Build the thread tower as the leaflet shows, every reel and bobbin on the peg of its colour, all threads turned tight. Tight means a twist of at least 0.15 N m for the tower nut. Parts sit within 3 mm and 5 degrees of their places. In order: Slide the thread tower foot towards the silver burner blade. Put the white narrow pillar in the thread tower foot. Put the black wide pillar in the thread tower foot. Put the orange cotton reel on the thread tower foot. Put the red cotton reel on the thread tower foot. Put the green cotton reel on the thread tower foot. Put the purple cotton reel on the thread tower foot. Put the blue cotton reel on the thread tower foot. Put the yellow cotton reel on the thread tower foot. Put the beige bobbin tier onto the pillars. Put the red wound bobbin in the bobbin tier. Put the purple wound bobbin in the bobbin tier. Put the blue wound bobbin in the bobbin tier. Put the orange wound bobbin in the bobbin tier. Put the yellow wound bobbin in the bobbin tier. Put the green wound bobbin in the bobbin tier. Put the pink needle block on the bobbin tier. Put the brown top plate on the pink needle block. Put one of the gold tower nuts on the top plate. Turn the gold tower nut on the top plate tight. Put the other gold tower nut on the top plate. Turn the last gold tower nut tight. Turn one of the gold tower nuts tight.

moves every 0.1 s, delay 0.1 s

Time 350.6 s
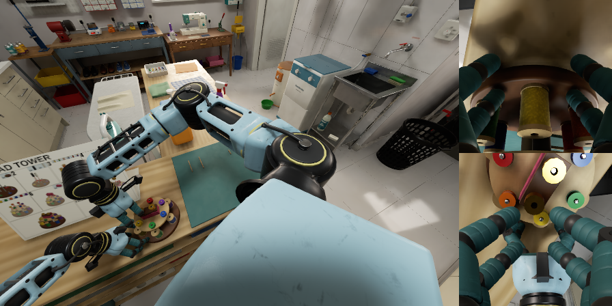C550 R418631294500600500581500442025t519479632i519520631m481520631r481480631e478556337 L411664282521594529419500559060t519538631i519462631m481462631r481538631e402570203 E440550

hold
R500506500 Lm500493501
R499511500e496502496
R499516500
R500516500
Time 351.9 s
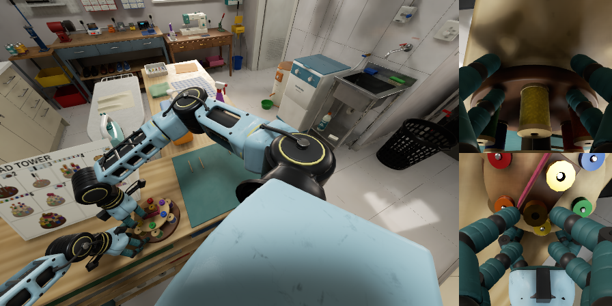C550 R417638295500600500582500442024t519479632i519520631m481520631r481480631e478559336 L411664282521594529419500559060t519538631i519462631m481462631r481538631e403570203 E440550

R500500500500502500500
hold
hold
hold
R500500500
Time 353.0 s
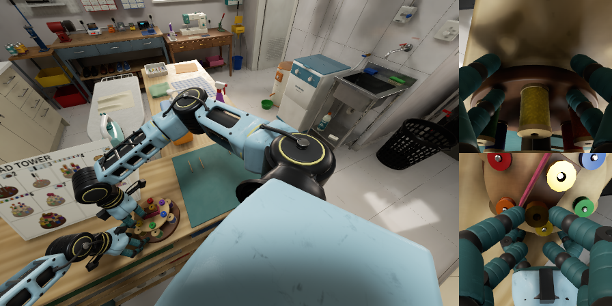C550 R417638295500600500580500440018t519485632i519518632m481514631r481485631e478559335 L411664282521594529419500559060t519538631i519462631m481462631r481538631e403570203 E440550

Rm500495500r500505500
Rm500495500r500505500 Lm500494501
Rm500495500r500505500
Rm500495500r500505500
Rt500505498i500493498m500494497r500506497 Lr500504501
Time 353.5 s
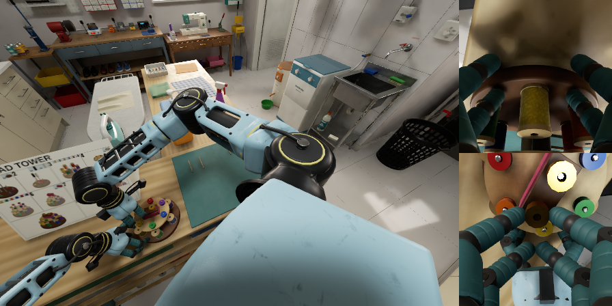C550 R417638295500600500580500440018t519485631i519519631m481507631r481493631e478559335 L411664282521594529419500559060t519538631i519462631m481462631r481538631e403570203 E440550

Rt500515493i500477490m500479487r500520488
Rt500524487i500464480m500467475r500532476
Rt500526485i500461475m500465471r500535472
R500499500500501500500m500466472
R500499500500507500500t500525486r500534473
R499499501500513500500 Lm500495501
R498499501500519500500
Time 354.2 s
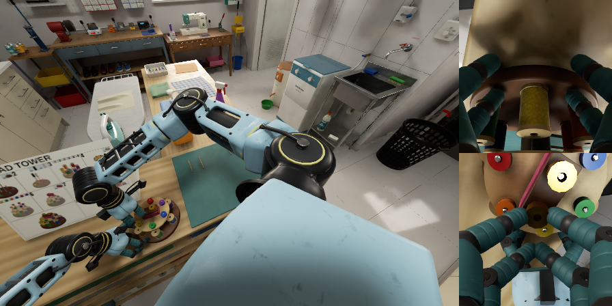C550 R417638295500600500579500439013t519487630i519516630m481504630r481495630e478559335 L411664282521594529419500559060t519538631i519462631m481461631r481538631e403570203 E440550

R498499502500521500500
R498499502501522500500
R498499502501521500500
R499499501500515500500
hold
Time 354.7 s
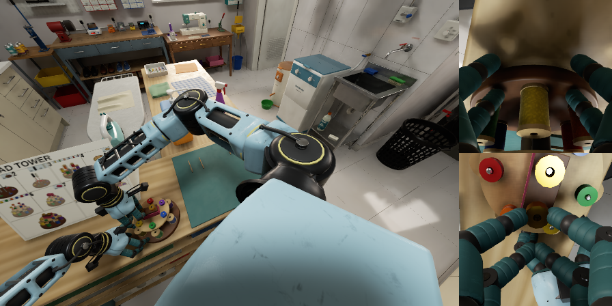C550 R416638296500600500559500420013t518487630i519516630m481504630r481495630e478560335 L411664282521594529419500559060t519538631i519462631m481462631r481538631e403570202 E440550

hold
hold
hold
R500499500501507500500
R499499501501514500500 Lm500496500
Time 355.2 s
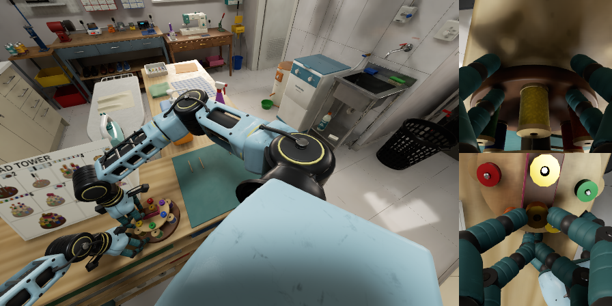C550 R416638296500600499554500416013t518487630i519516630m481504630r481495630e478560335 L411664282521594529419500559060t519538631i519462631m481462631r481538631e403570202 E440550

R499499502501520500500
R499499502500522500500e500498500 Lr500505500
R499499503500522500500
R500499503500521500500
R502499503500515500500 Lr500505500
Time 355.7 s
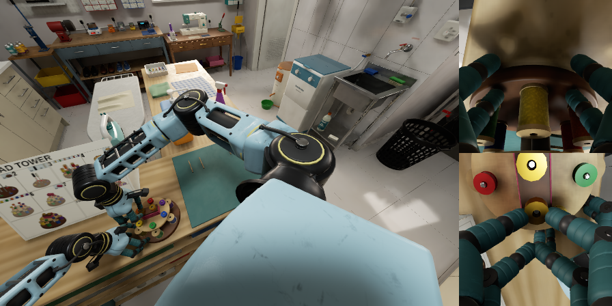C550 R415638297499600500529500404011t518488629i519515630m481504630r481495630e478560335 L411664282521593529419500559060t519538631i519462631m481461631r481538631e403570203 E440550

Rt501524487i499465476 Lm500497501
hold
Lm500497501
hold
Lm500497501
Rt501513495i499480491m500481489r500519489
Rt500501500i500501500m500501500r500501500 Lr500505501
Rt500498500i500502500m500502500r500498500 Lm500498501
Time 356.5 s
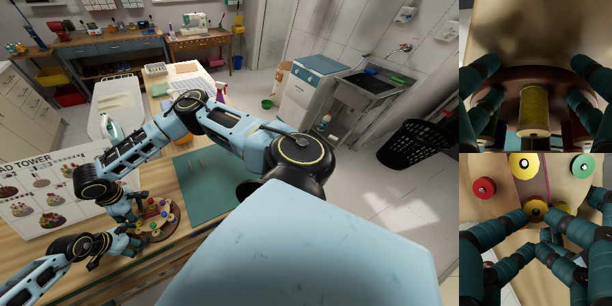C550 R415638297499600500520500402011t518487630i519514630m481504630r481495630e479560336 L412664282521593529419500559060t519538631i519462631m481461631r481538631e403570203 E440550

Rt500496500i500504500m500504500r500496500
Rt501494500i500505500m500511500r500489500
Rt501493500i500507500m500511500r500489500
Ri500504501m500510501r500490501
Rt500500501i500499501
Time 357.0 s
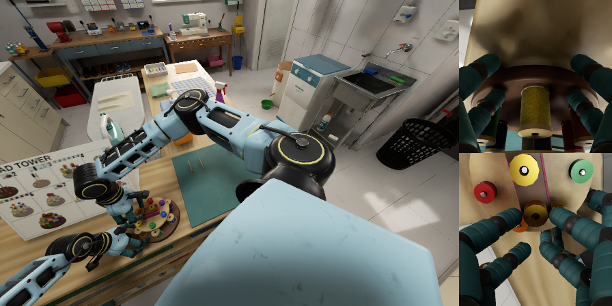C550 R415638298499600500520500402025t518480630i519521630m481514631r481486630e478560336 L411664282521594529419500559060t519538631i519462631m481463631r481539631e402570203 E440550

Lm500496501r500503500
hold
Ri500499500m500501500
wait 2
Rt500498500i500502500m500502500r500498500
hold
Rt500499500i500501500 Lr500503501
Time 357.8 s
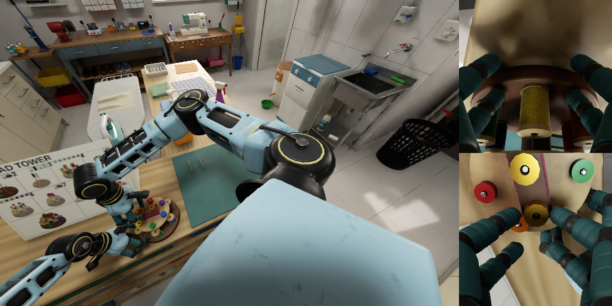C550 R415638298499600500520500402026t518479631i519521631m481520631r481480631e478560336 L411664282521594528419500559060t519538631i519462631m481462631r481539631e403571203 E440550

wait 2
R501498500t500495500i500505500m500505500r500494500 L501505498
R501489500t500483500i500517500m500517500r500483500 L501501498r500502500
R504478502 L501496498
R516469512 L499488496m500496500
R531466523 L496478492
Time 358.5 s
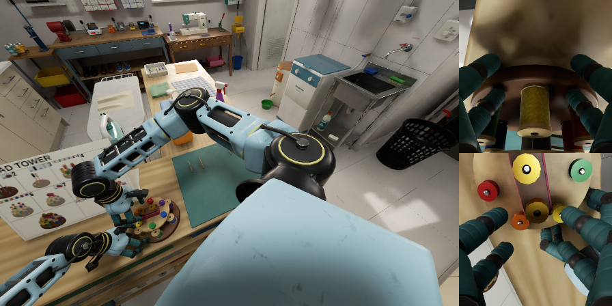C550 R416635298499600500520500402051t518466632i519533632m481533632r481467631e479559336 L411664282521594528419500559060t519538631i519462631m481462632r481539631e403570202 E440550

R546472534e545480533 L491467485m500501499r500499500
R555481540e554485533 L487460478r500498500
R559489544 L481456471m500503500
R558495543 L478455467m500502500
R549497537 L477460467
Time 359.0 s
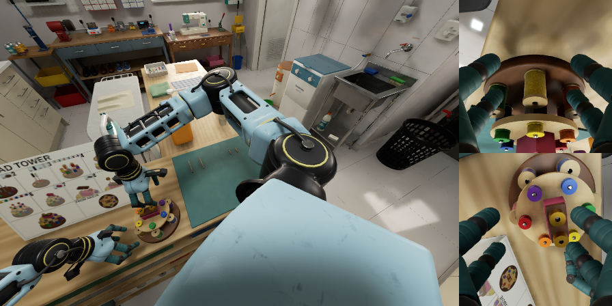C550 R432625311498600500520500402060t518462631i519538631m481538631r481462631e497552349 L407651275520594528419499559060t519538631i519462631m481461631r481539631e399561193 E440550

R539499528 L480467471
R524499517 L487479480
R513500508
hold
hold
